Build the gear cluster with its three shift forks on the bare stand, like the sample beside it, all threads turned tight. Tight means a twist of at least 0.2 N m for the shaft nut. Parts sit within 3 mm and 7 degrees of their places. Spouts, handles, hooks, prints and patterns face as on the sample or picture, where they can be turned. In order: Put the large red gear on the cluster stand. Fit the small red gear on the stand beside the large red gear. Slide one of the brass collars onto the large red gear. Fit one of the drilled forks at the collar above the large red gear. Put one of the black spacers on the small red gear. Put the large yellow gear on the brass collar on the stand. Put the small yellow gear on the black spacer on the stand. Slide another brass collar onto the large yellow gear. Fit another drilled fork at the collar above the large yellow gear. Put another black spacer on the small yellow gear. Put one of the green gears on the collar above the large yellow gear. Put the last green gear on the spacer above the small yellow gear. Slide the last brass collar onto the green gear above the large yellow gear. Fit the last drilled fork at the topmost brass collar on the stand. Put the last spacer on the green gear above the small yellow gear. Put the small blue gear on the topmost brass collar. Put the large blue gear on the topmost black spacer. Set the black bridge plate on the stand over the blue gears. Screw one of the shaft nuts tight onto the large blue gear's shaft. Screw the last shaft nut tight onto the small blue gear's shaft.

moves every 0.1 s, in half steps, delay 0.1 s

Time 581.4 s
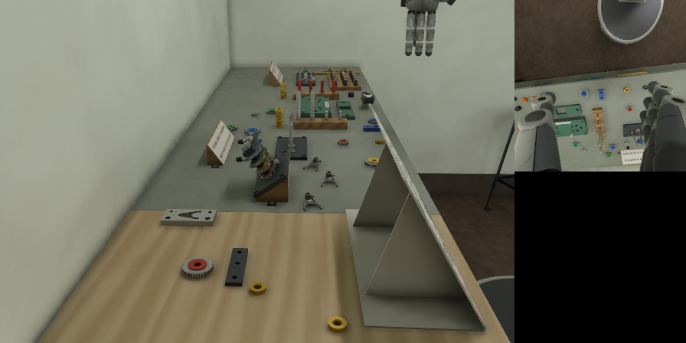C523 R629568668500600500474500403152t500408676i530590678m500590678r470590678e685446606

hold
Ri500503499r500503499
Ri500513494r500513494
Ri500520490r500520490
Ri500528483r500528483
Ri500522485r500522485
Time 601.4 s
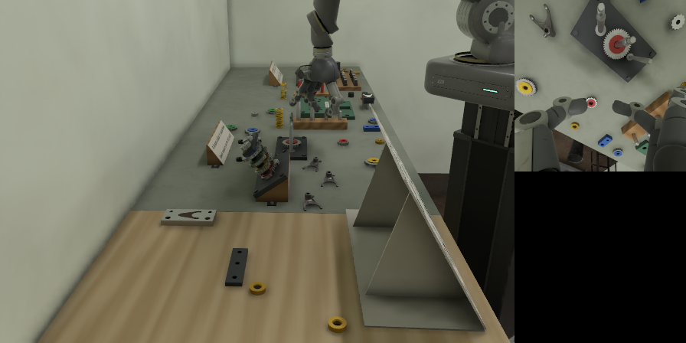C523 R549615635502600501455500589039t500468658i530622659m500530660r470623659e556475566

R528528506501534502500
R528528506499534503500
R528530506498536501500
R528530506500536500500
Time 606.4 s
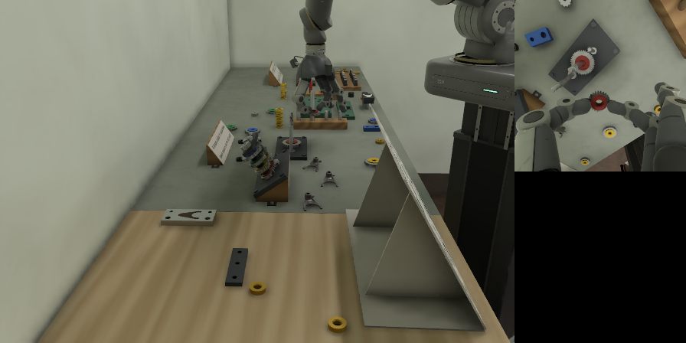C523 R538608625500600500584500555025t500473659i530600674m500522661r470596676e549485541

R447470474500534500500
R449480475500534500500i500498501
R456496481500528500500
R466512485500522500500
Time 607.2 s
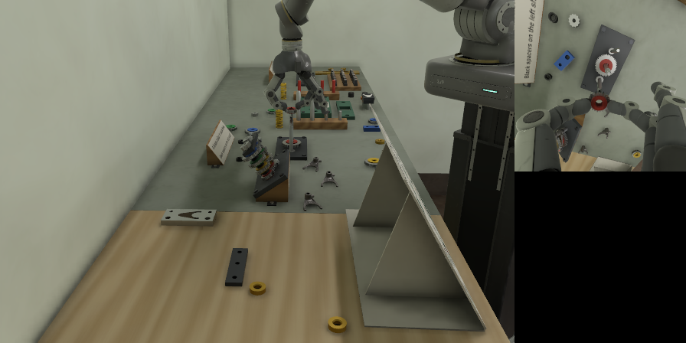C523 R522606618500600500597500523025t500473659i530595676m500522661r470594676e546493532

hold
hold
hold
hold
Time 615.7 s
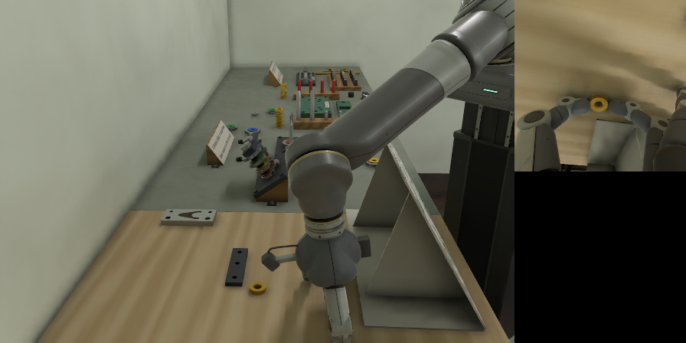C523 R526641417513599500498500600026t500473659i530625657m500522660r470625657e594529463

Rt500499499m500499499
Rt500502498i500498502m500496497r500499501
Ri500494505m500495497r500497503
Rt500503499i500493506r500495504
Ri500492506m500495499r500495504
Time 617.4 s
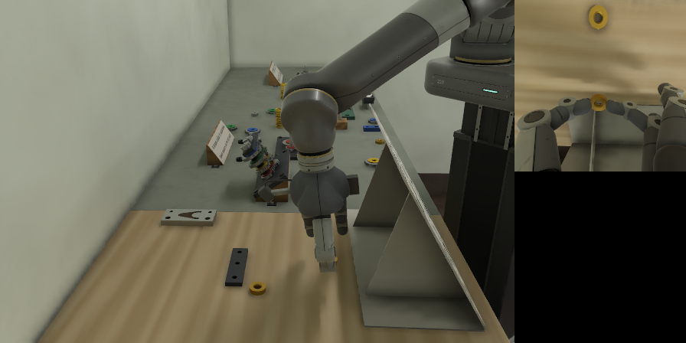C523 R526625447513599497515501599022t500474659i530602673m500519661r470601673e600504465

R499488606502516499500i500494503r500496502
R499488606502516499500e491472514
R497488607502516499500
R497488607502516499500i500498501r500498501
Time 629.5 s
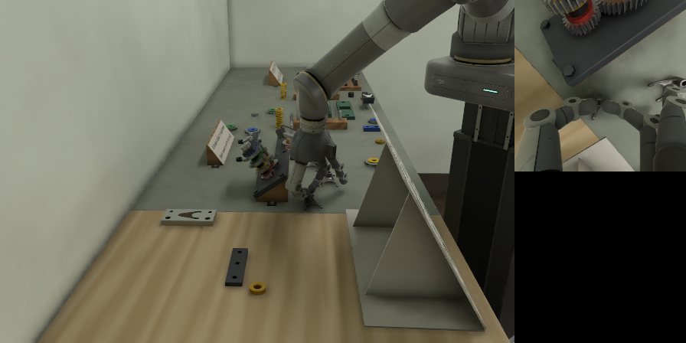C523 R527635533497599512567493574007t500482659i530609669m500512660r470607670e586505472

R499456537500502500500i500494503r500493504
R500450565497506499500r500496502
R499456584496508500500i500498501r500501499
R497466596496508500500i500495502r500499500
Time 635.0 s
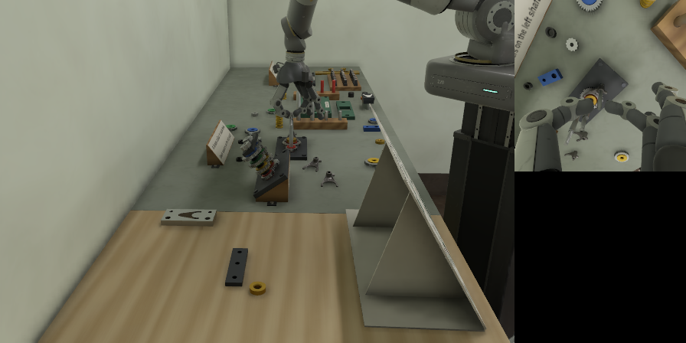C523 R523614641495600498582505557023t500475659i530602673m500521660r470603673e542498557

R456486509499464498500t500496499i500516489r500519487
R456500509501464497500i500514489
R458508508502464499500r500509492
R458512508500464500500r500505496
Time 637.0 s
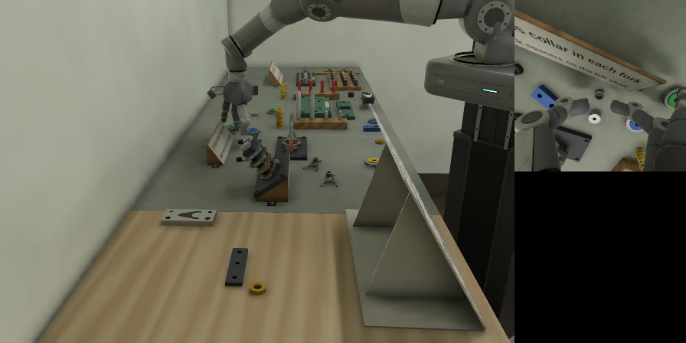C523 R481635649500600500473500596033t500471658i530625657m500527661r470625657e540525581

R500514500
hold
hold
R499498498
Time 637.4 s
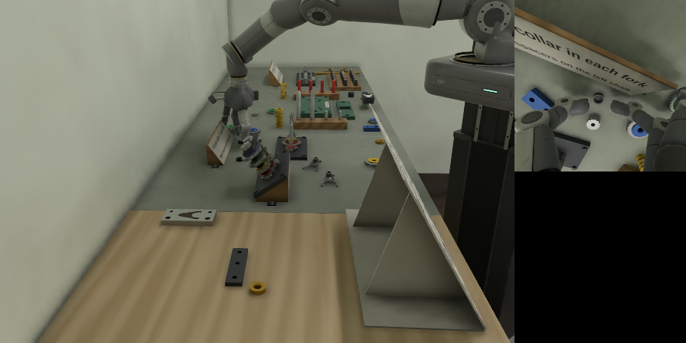C523 R481637649500600500473500596033t500471658i530625657m500527661r470625657e540526581

hold
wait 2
R501510497t500505500m500494499
R503522497
R501520497
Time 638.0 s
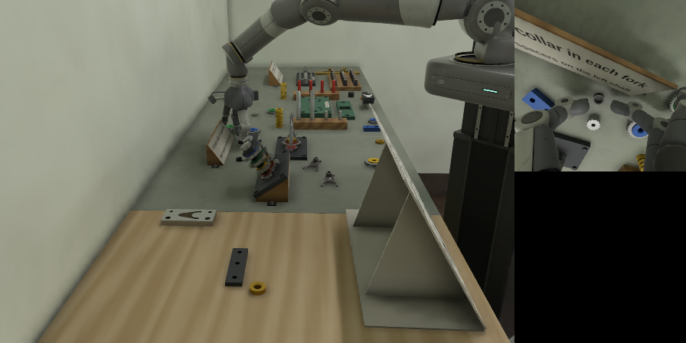C523 R482638649500600500474500596028t500472658i530625657m500524660r470625657e539527581

R500510500t500503500m500495500
Rt500503500m500495500
Rt500503500
Rt500504500m500495500
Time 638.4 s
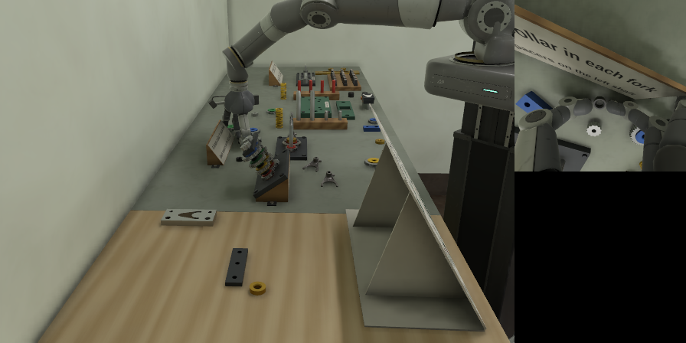C523 R482641649500600500474500596018t500476658i530625657m500518660r470625657e539528581

Rt500504500m500495500
Rt500504500m500495500
Rt500501499i500499501m500498499
Rt500502498i500495504m500496497r500496504
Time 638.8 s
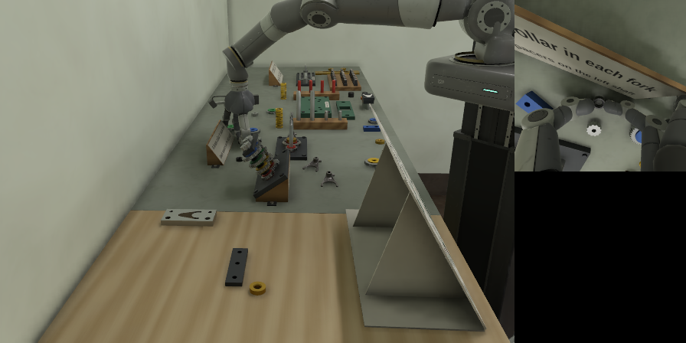C523 R482640649500600500474500596013t500479659i530625657m500515661r470625657e539527581

Ri500493506r500493506
R500498500t500504498i500493506m500494497
R500494500i500493505
R500480500t500505498i500492505m500493497r500495504
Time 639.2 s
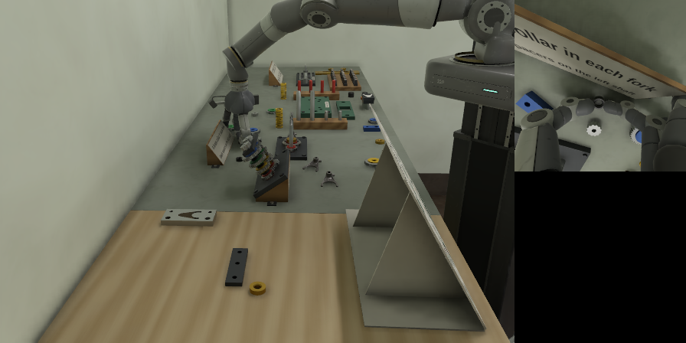C523 R482640649500600500474500596013t500479658i530618663m500515660r470618662e539527581

R500460500i500493505m500492497r500494505
R505434496500496500500t500506497i500494504m500491496r500493505
R513418490499492498500i500494504r500496503
R528422478499480498500t500507497i500492505m500490495e504428462
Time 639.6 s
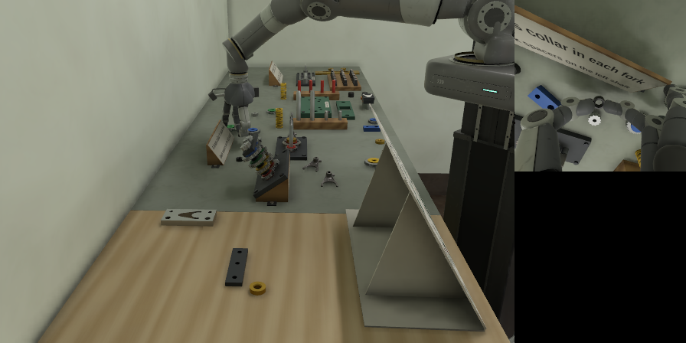C523 R482630648500600500471500596013t500479658i530610668m500515660r470612668e540517578

R543440466500470500500i500493504m500489494r500497502e508420454
R550460459500464500500t500508496i500493504m500488494
R552472458499462498500i500494503r500496503
R552478458499462498500i500494503r500496503
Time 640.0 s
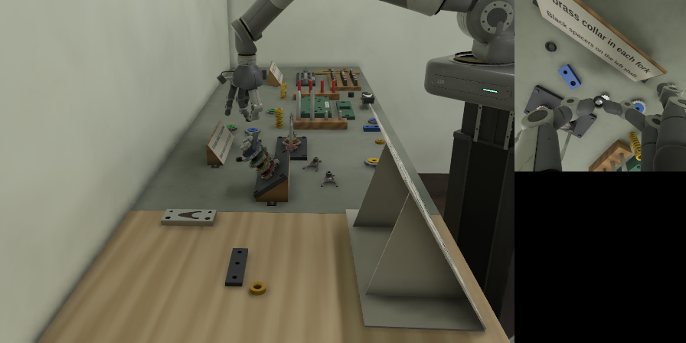C523 R492618641499600500450499587013t500479658i530601673m500515660r470609669e543499569

R551478461499464498500
R552478458499464498500i500496502m500487493r500500499
R553478460501464497500
R551478461499462498500
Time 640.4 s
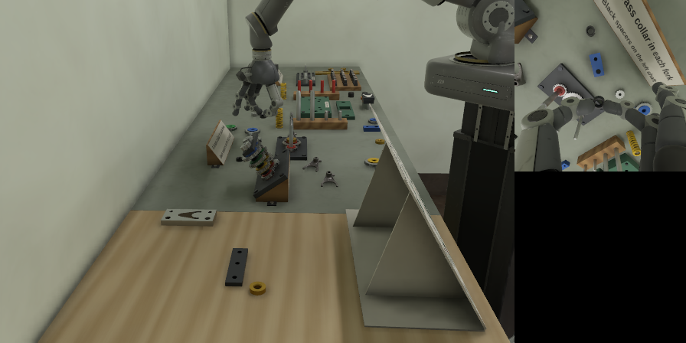C523 R503613632499600500428499569013t500479659i530596676m500515660r470605672e549485564

R551478461499464498500
R551478461499464498500
R547480462499466498500
R541484467499470498500
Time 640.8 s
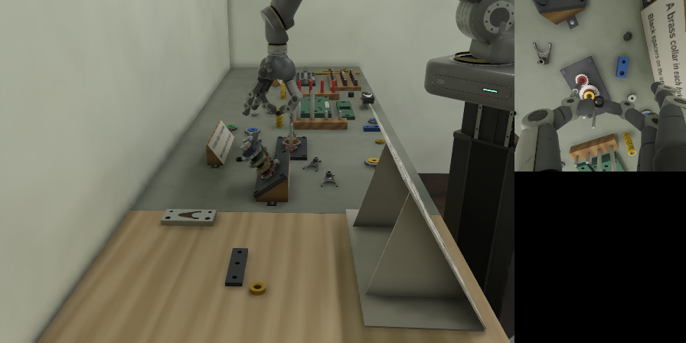C523 R514608623499600500411499546013t500479659i530595676m500515660r470602674e558472561

R532490472499476498500
R521498483499484498500
R513504490499492498500
hold
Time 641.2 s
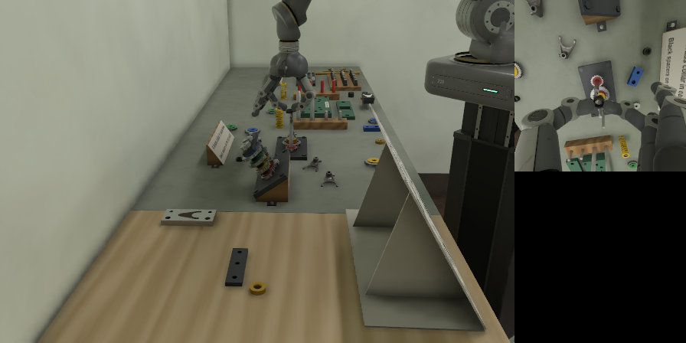C523 R521607618500600500405500531013t500479659i530595676m500515660r470602674e562468560

hold
hold
hold
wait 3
R502512499
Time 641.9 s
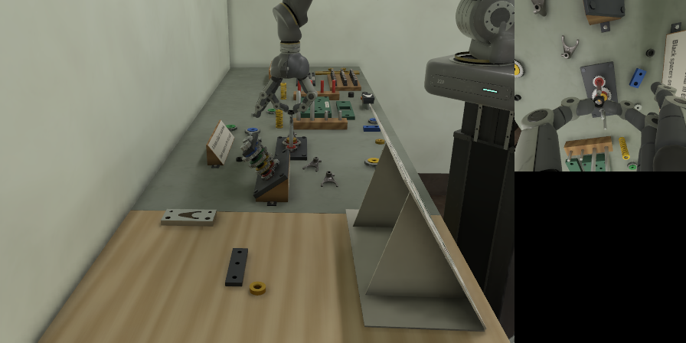C523 R521607618500600500405500531013t500479659i530595676m500515660r470602674e561468560

R502526499
R501536497e482522503
R500540500
R500542500
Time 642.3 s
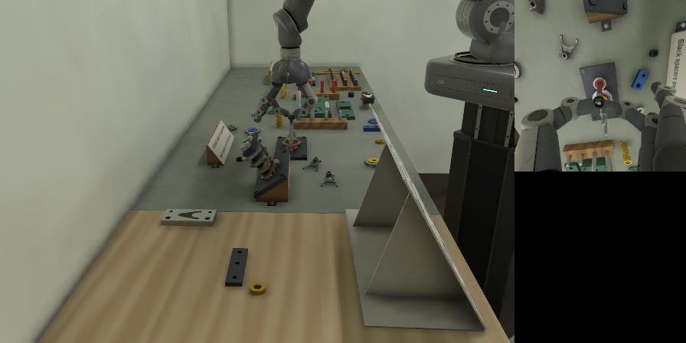C523 R521613617500600500405500531013t500479659i530595676m500515660r470602674e558472561

R500544500
R500554500
R500558500
R502554499
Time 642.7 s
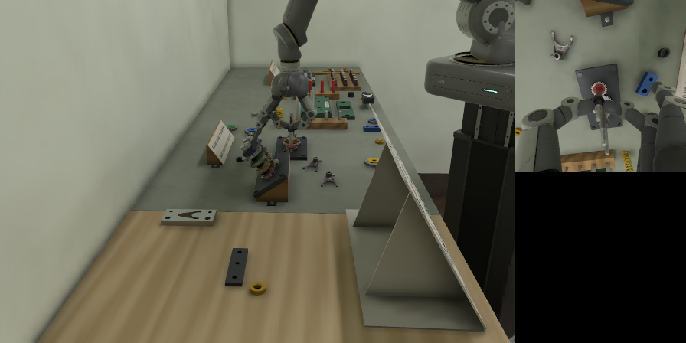C523 R521624617500600500405500531012t500479659i530595676m500515660r470602674e553479565

R502544499
R501530497
R501518497
hold
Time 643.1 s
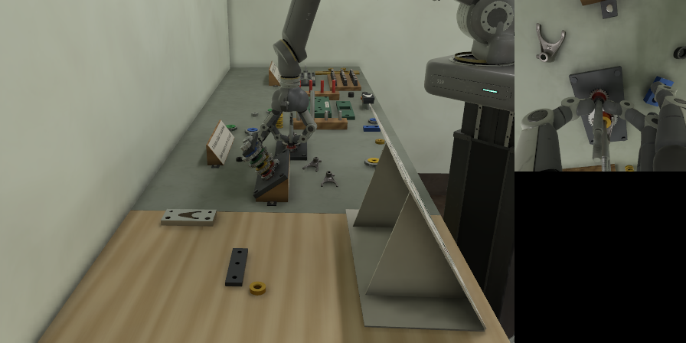C523 R521633617500600500405500531012t500479659i530595676m500515660r470602674e551484568

hold
hold
Rt500504498m500494497r500503498
R502496499t500499500m500499500r500501500
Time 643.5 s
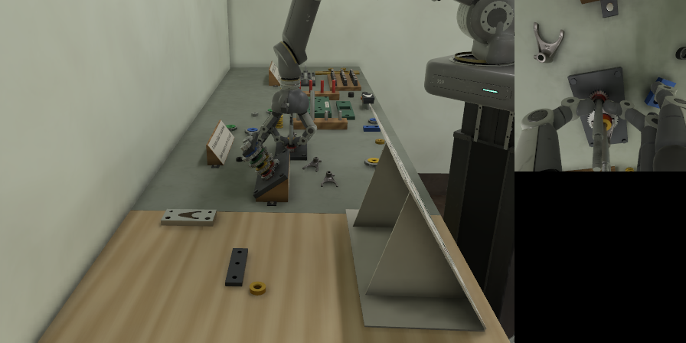C523 R521633617500600500405500531012t500479658i530595676m500515660r470602674e551484568

R500484500t500498500m500501500
R500468500t500497500m500503500r500501499
R500444500t500495500i500505497m500507500r500505497
R500424500t500498500i500516491r500513491
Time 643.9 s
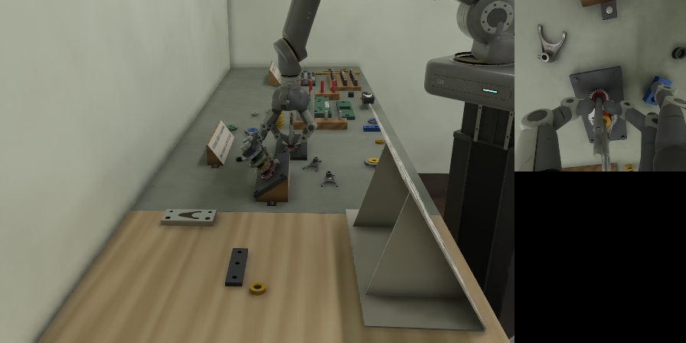C523 R521628617500600500405500531016t500477658i530595676m500516660r470602674e553479566

R501412497500498500500i500517491r500517488
R498408490i500516490r500511491e537450462
R495416470499494498500i500514490r500507495
R490430446499488498500i500512491r500505496
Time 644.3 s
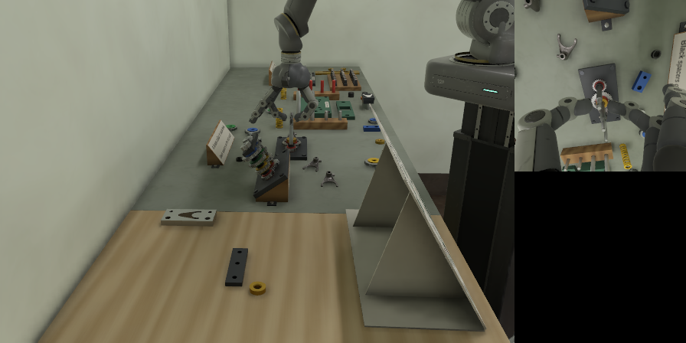C523 R521609616499600500404499529022t500476658i530613666m500521661r470616665e562467558

R486450426499482498500i500509493r500506495
R486466415501480497500r500505496
R486472409501478497500r500505496
R485472407499478498500r500505496
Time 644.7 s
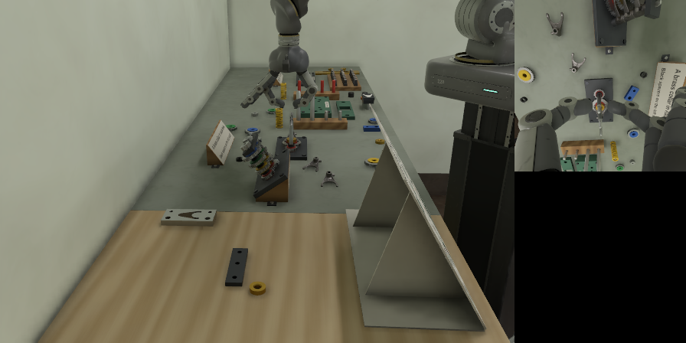C523 R518598599500600501401500516023t500476658i530624657m500522661r470619662e570460547

R485474413498480501500r500505496
R486476420498482501500
R489482433499484498500
R492486447499488498500r500502498
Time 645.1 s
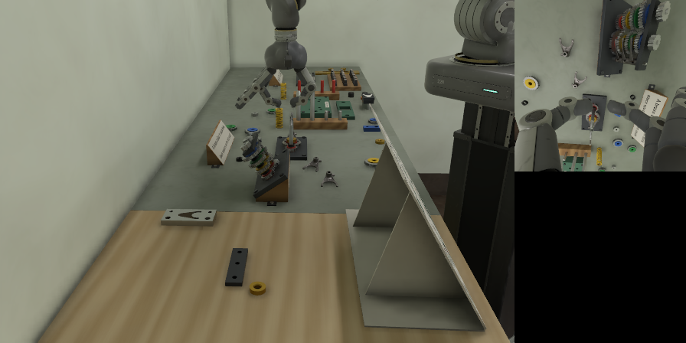C523 R515593580500600500400500501023t500476658i530625657m500522661r470623658e576456540

R495490465500492500500
R496492480
R499496492500498500500
hold
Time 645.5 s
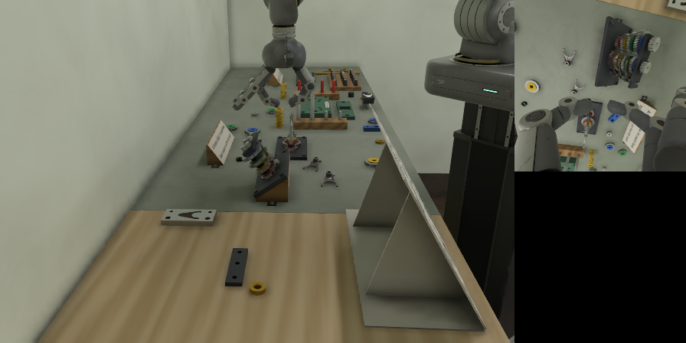C523 R514591574500600501400500496023t500476658i530625657m500522661r470623659e578455538

hold
B497500496
B486500484
R501500502 B471501471
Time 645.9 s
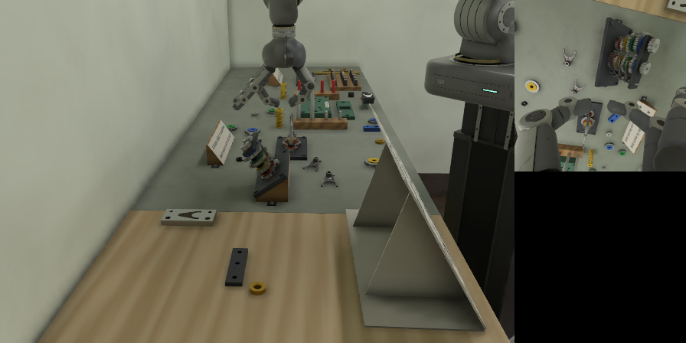C523 R515591576500600501400500497023t500476658i530625657m500522661r470623659e579455542

R504498509 B457501466
B448501461
B445501454
B446501451
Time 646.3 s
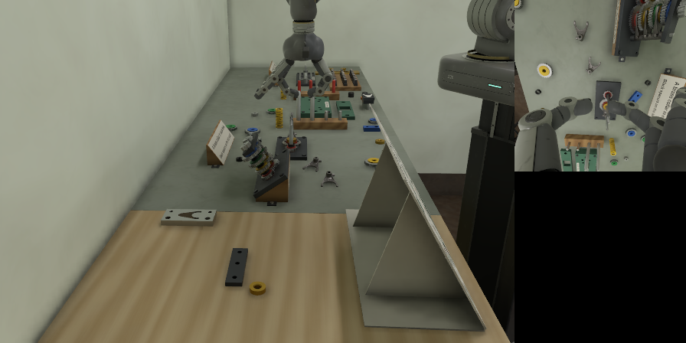C523 R536591606500600501401500512023t500476658i530625657m500522661r470623659e596455563

B451500455
B461499465
R499500496500500500500 B475499477
B491498490
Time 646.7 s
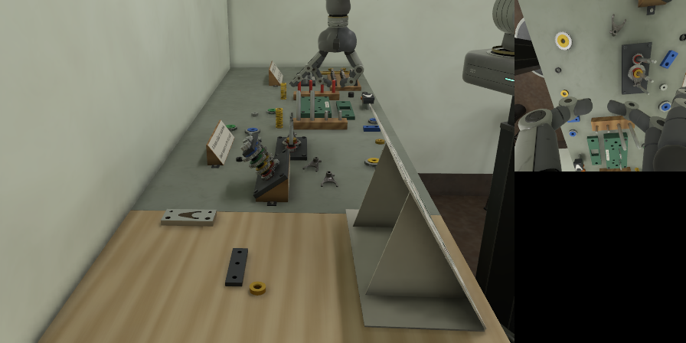C523 R561591630500600500403500525023t500476658i530625657m500522661r470623659e612455578

R494502496
hold
hold
hold
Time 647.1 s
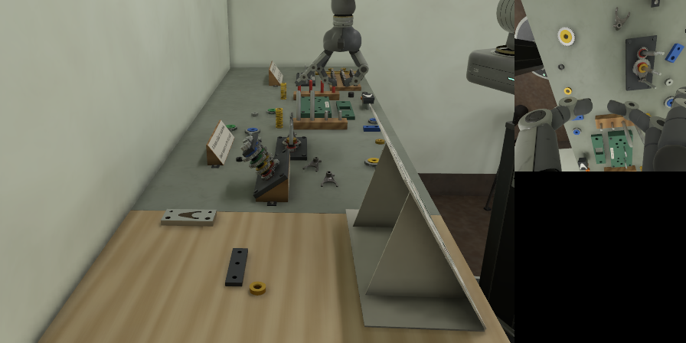C523 R561591630500600500403500525023t500476658i530625657m500522661r470623659e611455577

hold
hold
hold
hold
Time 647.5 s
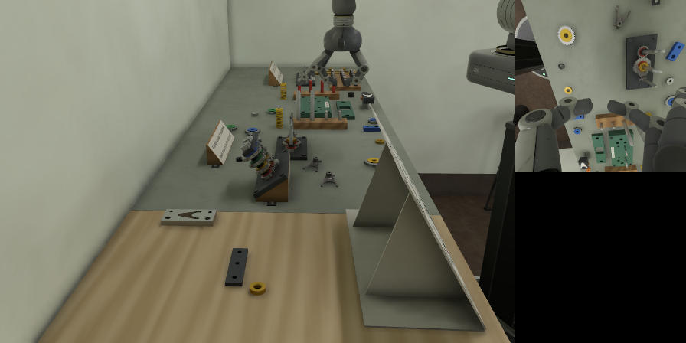C523 R561591630500600500403500526023t500476658i530625657m500522661r470623659e611455577

R506512489t500493500m500507500 B500500500
R512528476
R521546460
R529562443
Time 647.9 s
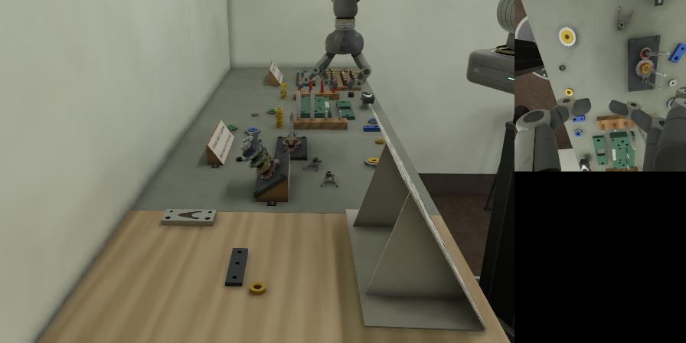C523 R563595627500600500403500526033t500471658i530625657m500527661r470623659e611456576

R535572435500502500500
R534574433
R536576432
R536574434
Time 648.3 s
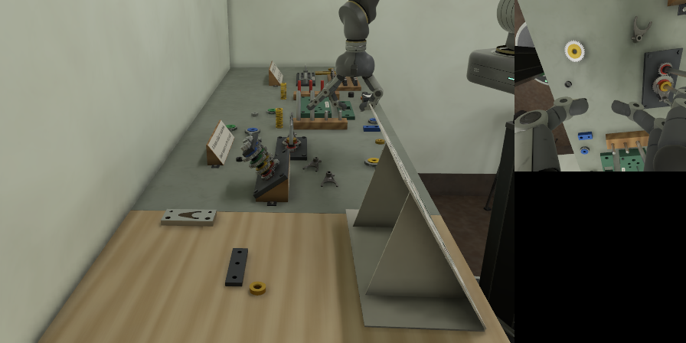C523 R570611613500600500404500527036t500469658i530625657m500528661r470623659e606459574

R536574434
R535572435
R529566443
R523556454498502501500
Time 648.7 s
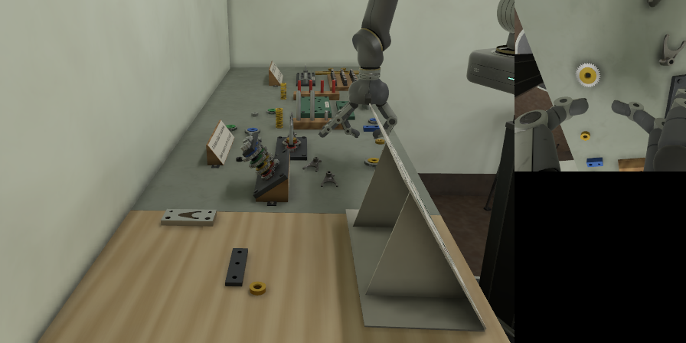C523 R578628598501600501404500527036t500469658i530624657m500529661r470623659e599465577

R516538470
R509522484
R503512492
hold
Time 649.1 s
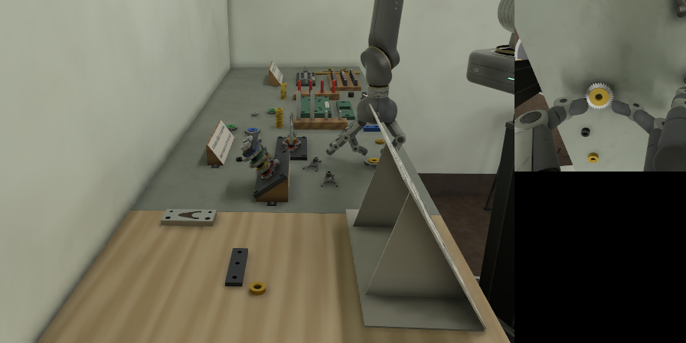C523 R581635592500600500404500528036t500469658i530624657m500529661r470623659e596469582

hold
hold
hold
R500508500
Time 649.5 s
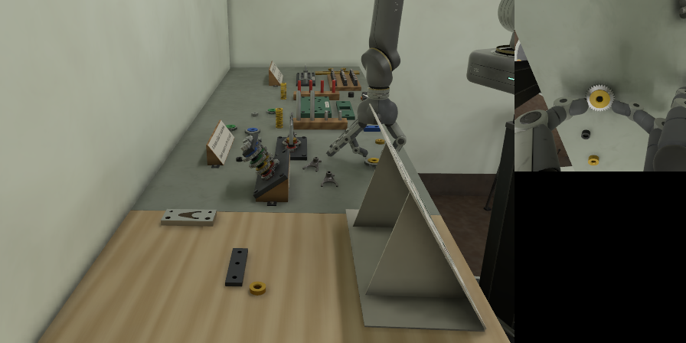C523 R581636592500600500404500528036t500469658i530624657m500529661r470623659e596469582

R501518502
R499518503
R498512501
hold
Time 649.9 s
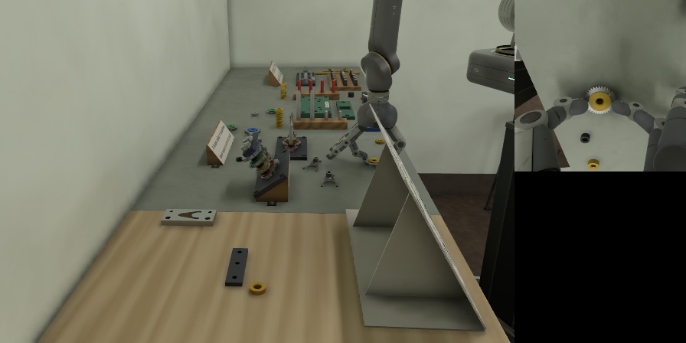C523 R581639593500600500404500528036t500469658i530624657m500529661r470623659e594472585

R502502499m500501500
hold
hold
Rt500505500m500496500r500502498
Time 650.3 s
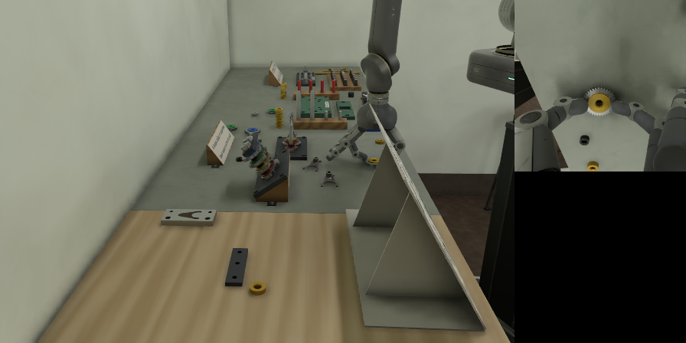C523 R581639592500600500404500528036t500469658i530624657m500529660r470623659e593472586

Rt500506500m500495500
hold
Rt500499500m500495501
Rt500499499m500498499r500502498
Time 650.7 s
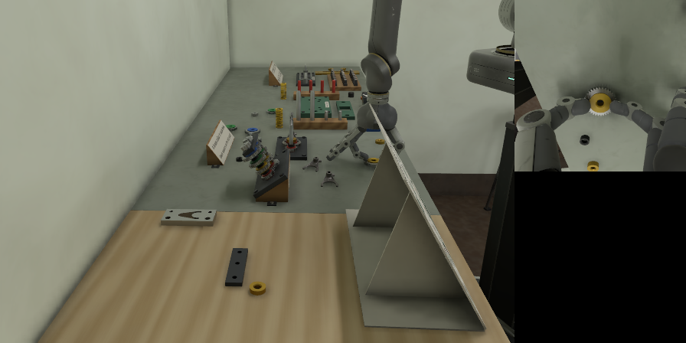C523 R581639592500600500404500528029t500472658i530624657m500525660r470622659e594472586

Rt500502498i500497502m500494497r500499500
Rt500505497i500493506m500492496r500495504
Rt500506497i500492506r500493506
Rt500507497i500492506m500491496r500494505
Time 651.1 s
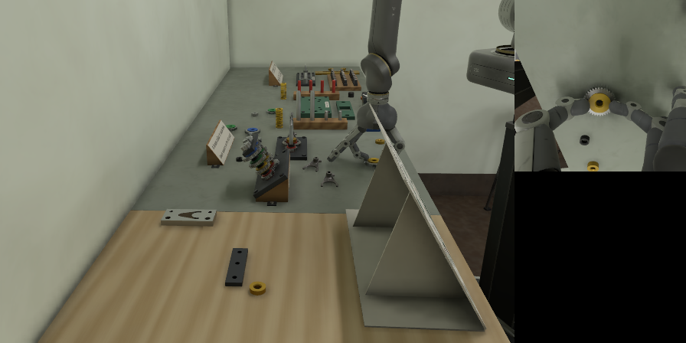C523 R581639592500600500404500528029t500471658i530619662m500524660r470615665e593472586

Ri500492506m500490496r500495503
Ri500492505r500495503
Ri500492505
Ri500492505r500501499
